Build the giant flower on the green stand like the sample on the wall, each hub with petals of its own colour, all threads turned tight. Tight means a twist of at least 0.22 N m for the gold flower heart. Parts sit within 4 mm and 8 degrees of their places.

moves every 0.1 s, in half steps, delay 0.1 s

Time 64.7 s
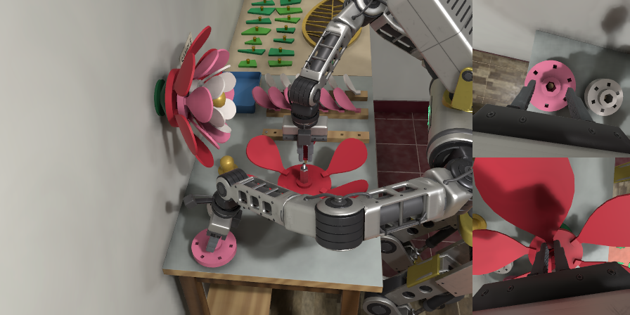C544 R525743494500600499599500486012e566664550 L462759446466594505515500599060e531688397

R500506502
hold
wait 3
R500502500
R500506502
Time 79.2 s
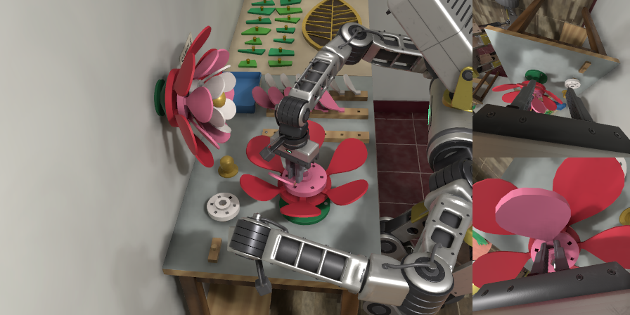C544 R517739473500600501421500561012e556680533 L496722413508583556401500514060e560691365

R500512500
R500512500
R500512500
R500512500
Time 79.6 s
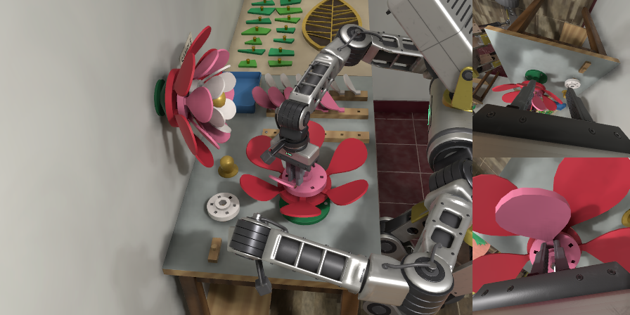C544 R517741473500600500420500561012e556681534 L496722413508583556401500514060e560691365

R500512500
R500512500
R502512500
hold
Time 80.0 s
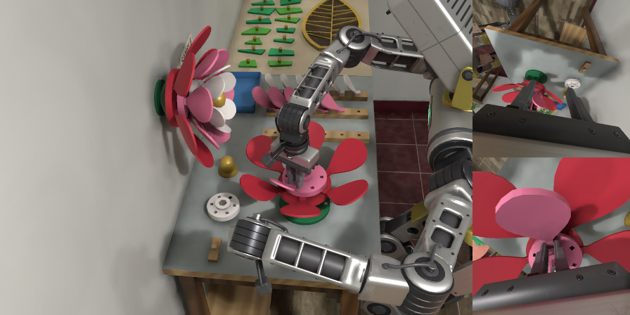C544 R517744473500600500420500561012e556683534 L496722413508583556401500514060e560691365

hold
hold
R500500502500500500510
R500500502500500500507
hold
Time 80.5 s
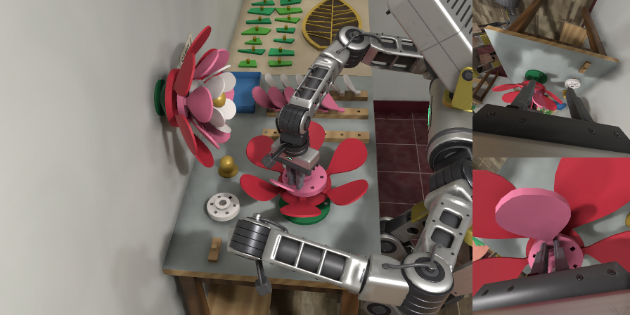C544 R517744473500600500420500561022e556683534 L496722413508583556401500514060e560691365

hold
R500488498
R500470498
R500442500500504500500e510470494
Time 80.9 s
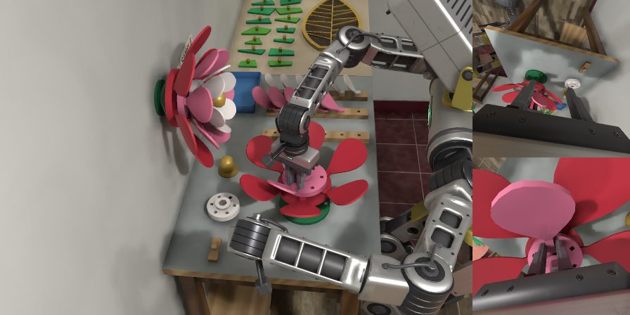C544 R517742473500600500420500561019e556681534 L496722413508583556401500514060e560691365

R500414500500510500500e516456491
R508410512500518498500e518454502
R517428536500524498500
R530456568500530498500
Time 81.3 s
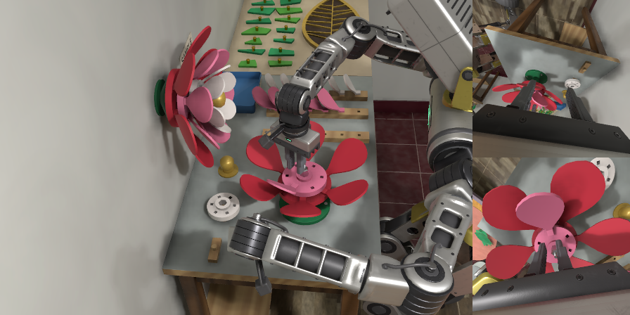C544 R518726475501600501427500568019e559672536 L496722413508583556401500514060e560691365

R542486597500534498500
R551508613500534498511e535480622
R552518620500532498500e546486620
R554522620502532498500e553494616
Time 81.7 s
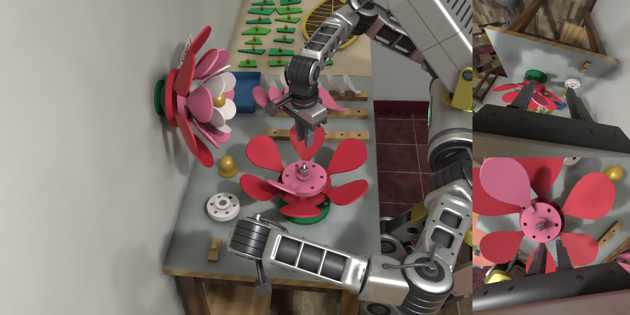C544 R527723496501600501445500584019e567668560 L496722413508583556401500514060e560691365

R554524620502532498500e558504609
R552524618500530498500e567508605
R552526618501530496500e575514598
R554526618501532496500e583522592
